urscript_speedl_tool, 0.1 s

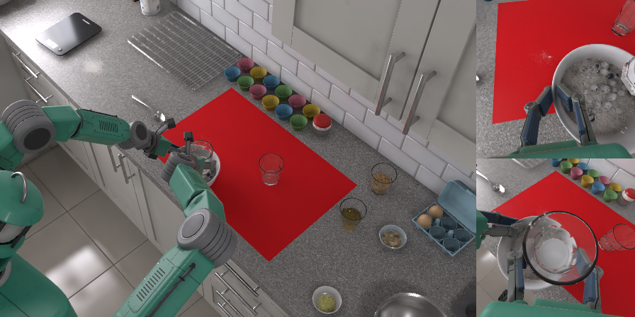R -120 1355 1039, 21 71 67, 95 0 -30, 68. L -196 1417 1127, 54 77 34, 67 -15 -72, 6. Camera 1493, 0 79 61, 100 1 0

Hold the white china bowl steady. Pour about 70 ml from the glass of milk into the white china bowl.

speedl(in_tool([0.000, 0.000, 0.000, 0.00, 0.00, 0.00]), a=5) # right
rq_move(137) # right
speedl(in_tool([0.000, 0.000, 0.000, 0.00, 0.00, 0.00]), a=5) # left
rq_move(248) # left
